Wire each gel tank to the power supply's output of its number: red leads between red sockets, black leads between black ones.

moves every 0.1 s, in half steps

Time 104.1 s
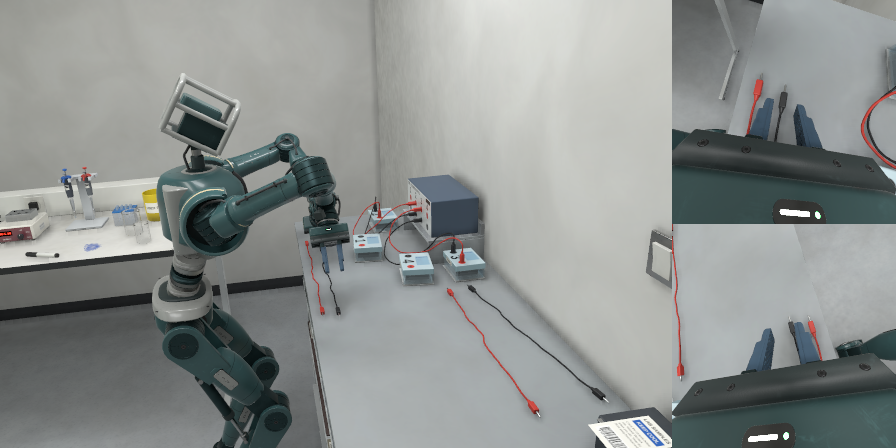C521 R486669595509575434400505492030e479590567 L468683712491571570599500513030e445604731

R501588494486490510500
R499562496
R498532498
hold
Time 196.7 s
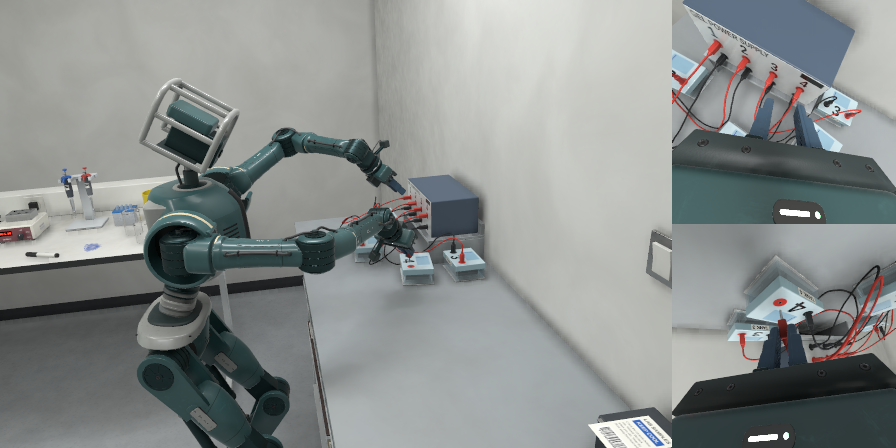C521 R542668627543571556420500560011e478624534 L539635678563572531544500410030e447595709

R502506502
R501510504
R501510504
R502510502
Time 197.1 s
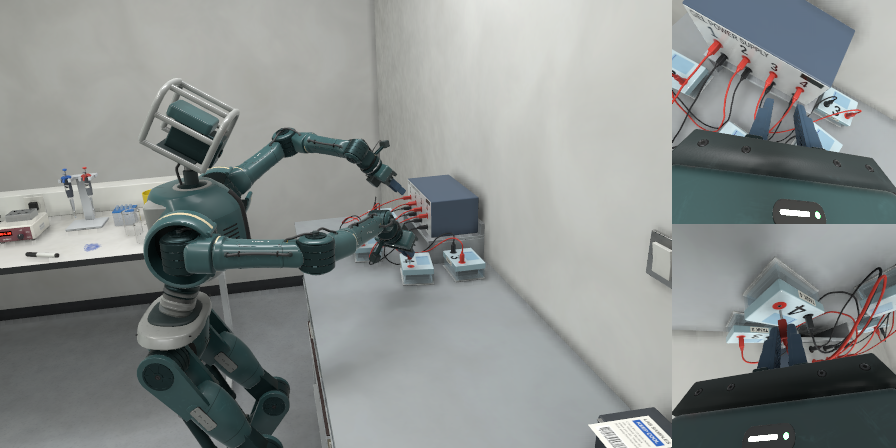C521 R542670628543571556420500560011e478625535 L539635678562572531544500410030e447595709

R502510502
R502510502
R502508502
R502506502
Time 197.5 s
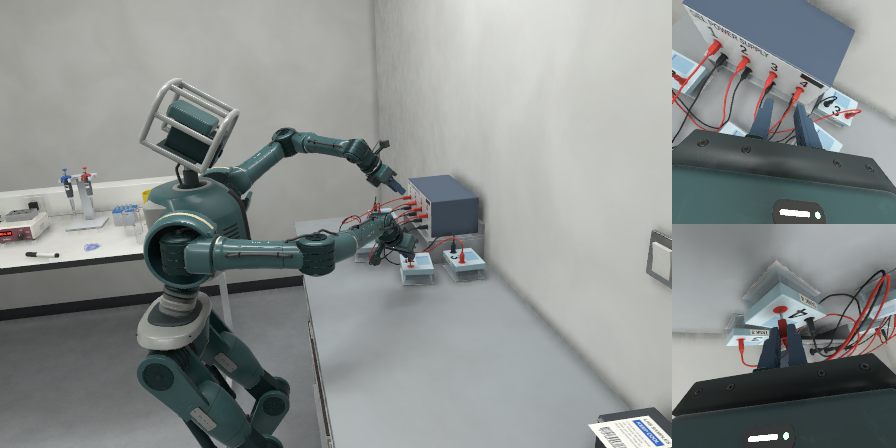C521 R543672628543571556420500560011e478626535 L539635678563572531544500410030e447595709

R503504505
R503504505
R504504503
R502504500
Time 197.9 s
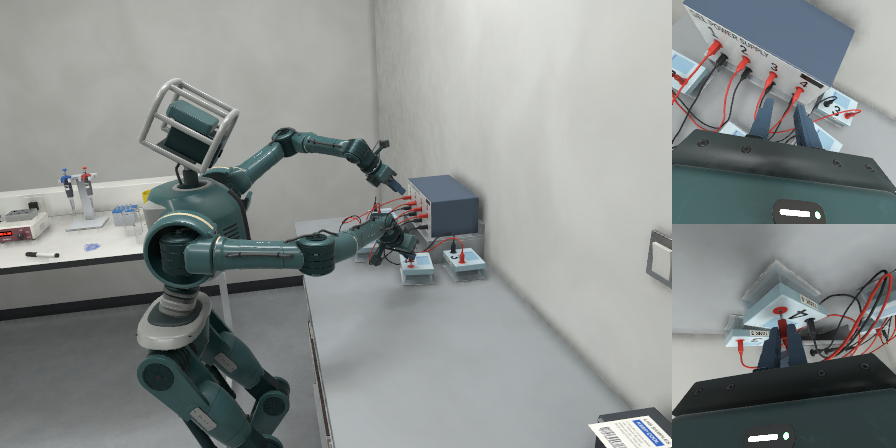C521 R543672629543571556420500560011e478626537 L539635678563572531544500410030e447595709

R500508500
R500512498
R500514500
R498516500
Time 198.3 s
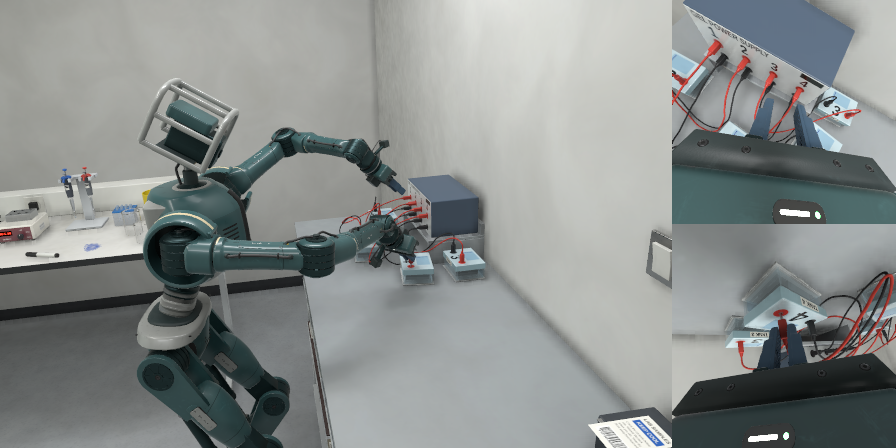C521 R543673629543570557420500560011e478627536 L539635678563572531544500410030e447595709

R498520500
R498522500
R498520498
R498524498497500504500
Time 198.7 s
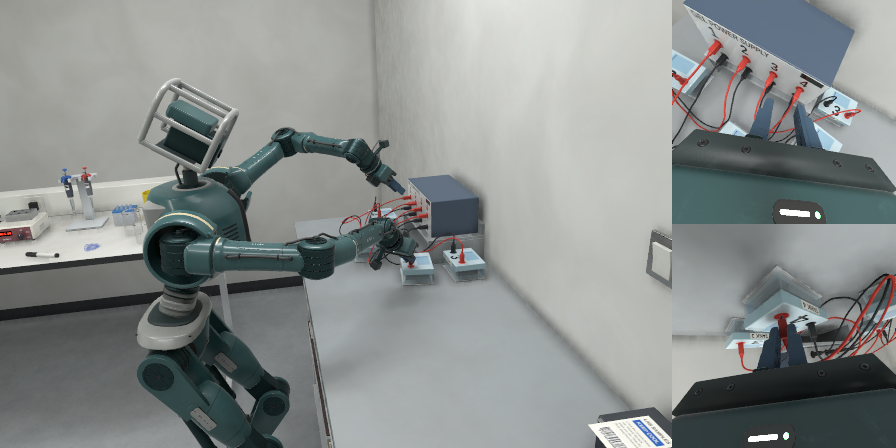C521 R543674629544570557420500560011e477628536 L539635678563571531544500410030e447595709

R498528498
R498532498495500505500
R498536498
R496540497493500505500
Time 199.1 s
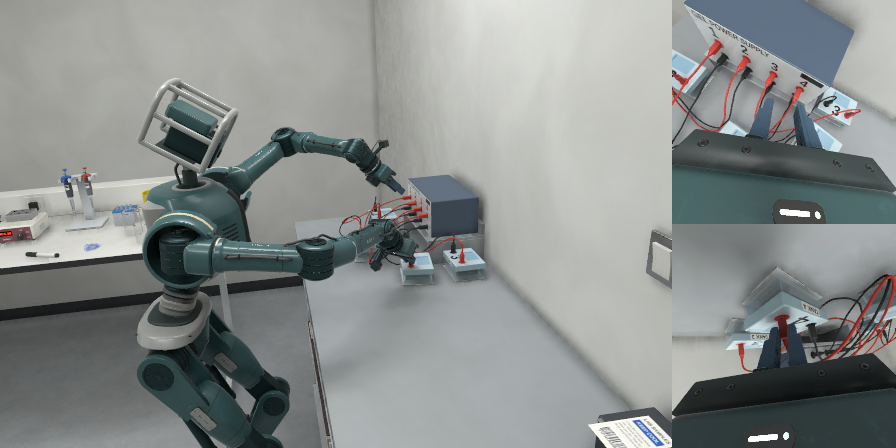C521 R543676629544569557420500560011e477629536 L539634678563571531544500410030e447595709

R496542497
R497542495493500507500
R497546495e500508512
R504504501500500500500
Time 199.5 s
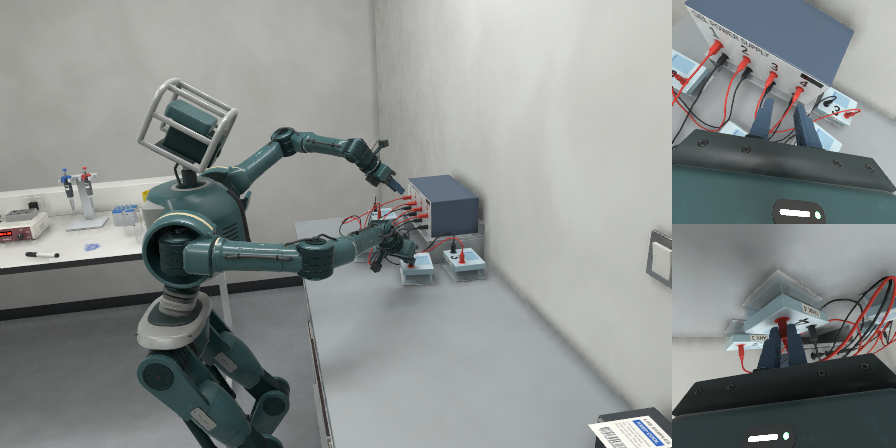C521 R543676629544569557420501560011e477629536 L539634678563571531544500410030e447595709

hold
hold
hold
hold
L502502500
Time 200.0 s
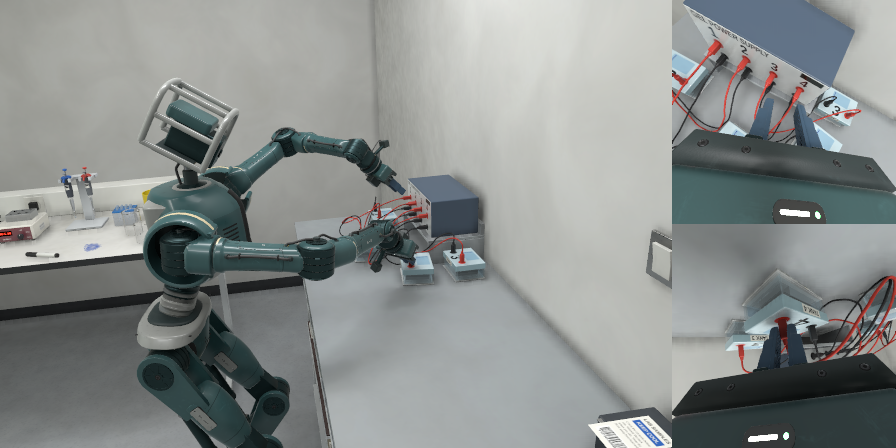C521 R543676629544569557420500560011e477629536 L539635678563572531544500410030e447595709

hold
R504502501
R504500501
R504498501
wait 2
R502498500500500500514
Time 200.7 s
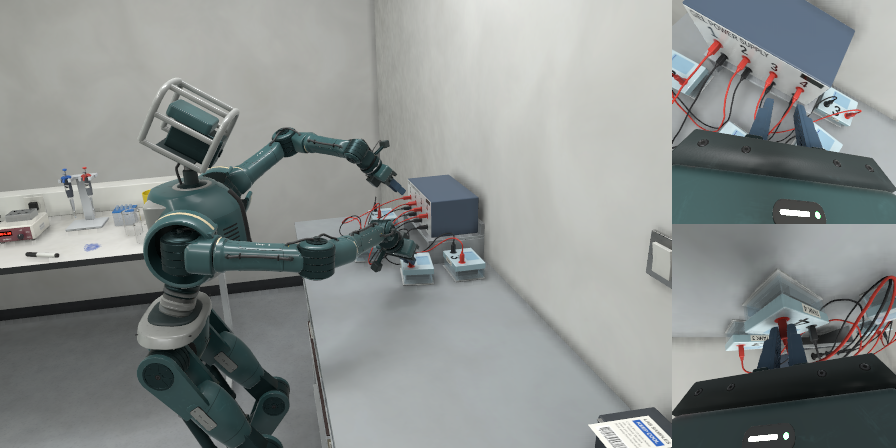C521 R543676629543570557420500560011e477628536 L539635678563572531544500410030e447595709

hold
hold
hold
R496496497 L500494500500500500540
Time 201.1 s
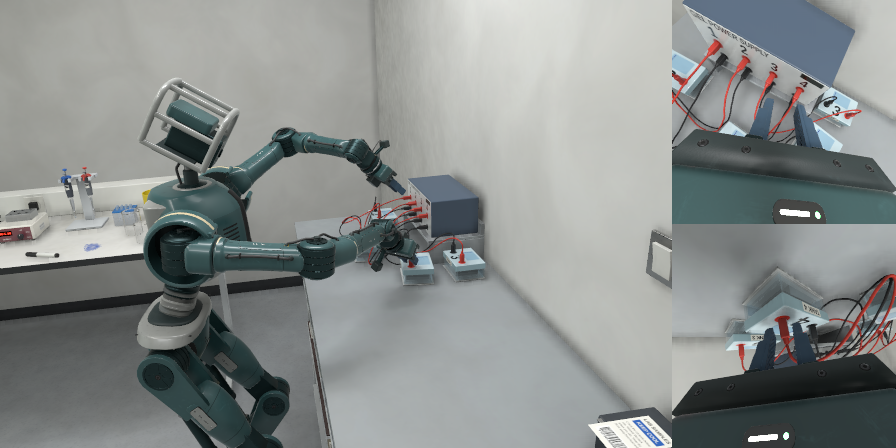C521 R544676629543570557420500560025e477628536 L540635678563572531544500410030e447595709

R485476481 L500470500
R476450467 L500444500
R476422463 L498432500
R480408464 L498438498
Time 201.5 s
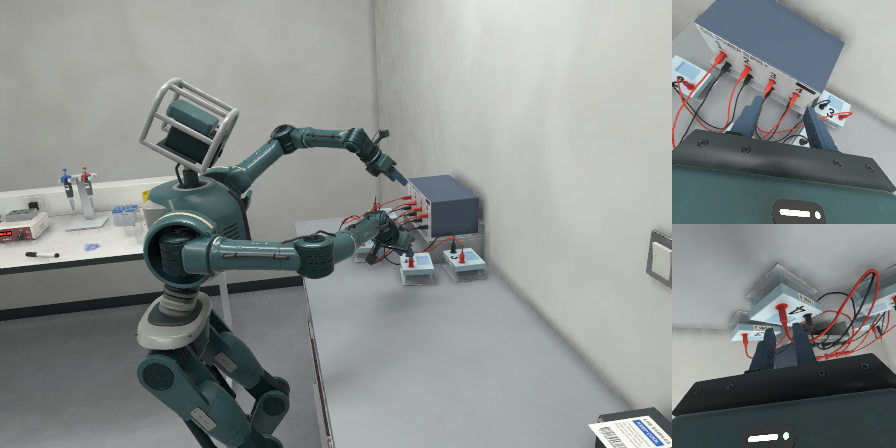C521 R539665623544569557420500560025e477623527 L539624678563572531544500410062e447592708

R492422446500500500500 L500464500
R503444421500500500540 L502488500
R510466402500500500540e479486427
R514478393500500500540e472494421
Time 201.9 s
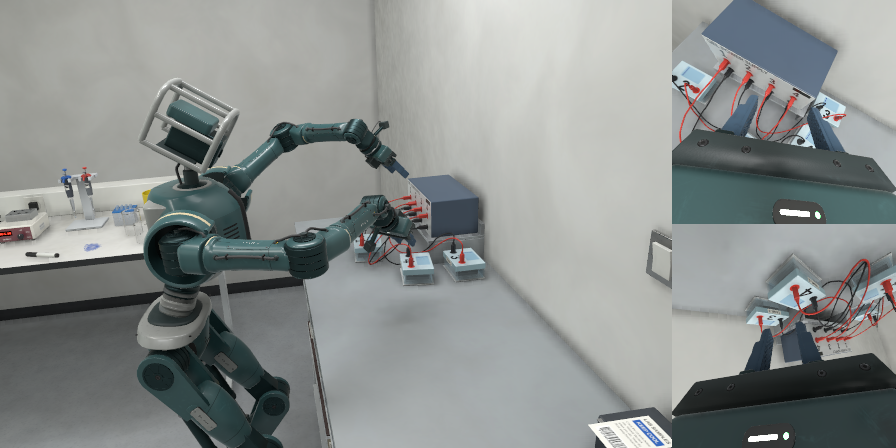C521 R539652607544569557421500561037e473617513 L540620678562572531544500410070e447590707

R513482388500500500533e468502423
R513484388e463504426
R512486390e465508436
R512486394e466508445
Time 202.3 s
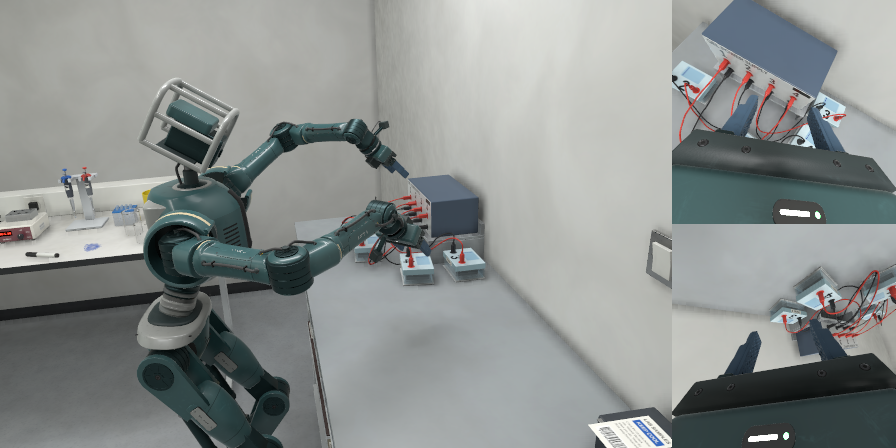C521 R542648582544569557421500561070e466618497 L540620678562572531544500410070e447590707

R511488408e471504458
R509492430e477502469
R505494462
hold
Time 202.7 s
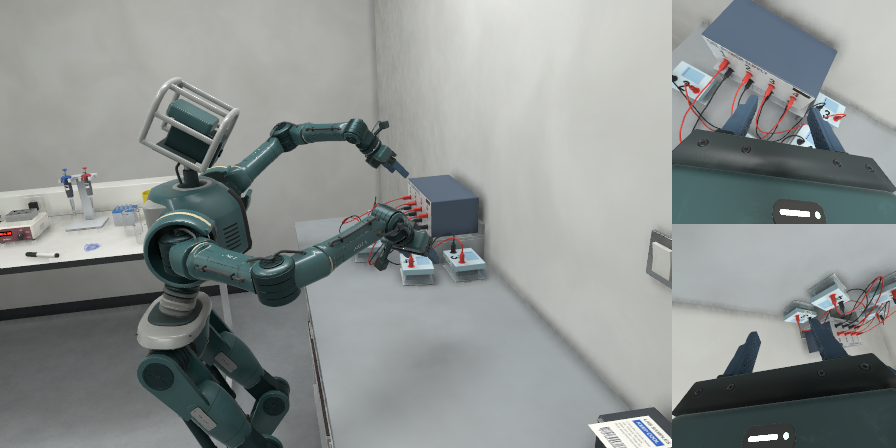C521 R543645566544569557421500561070e460618489 L540619678563572531544500410070e447590707

hold
hold
hold
hold
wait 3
